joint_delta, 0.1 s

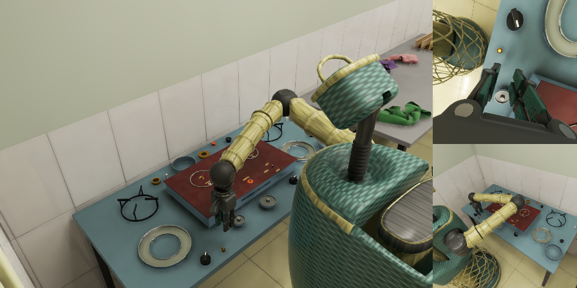R joints 94 12 85 126 -89 -84 16, 431 156 106, 0 0 -100, 99 13 0, 28. Torso joints 604. Base. Camera -328 695 1080, 68 -47 -56, -60 -80 -6

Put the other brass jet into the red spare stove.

R492453495490489504398500 T498 B500500500
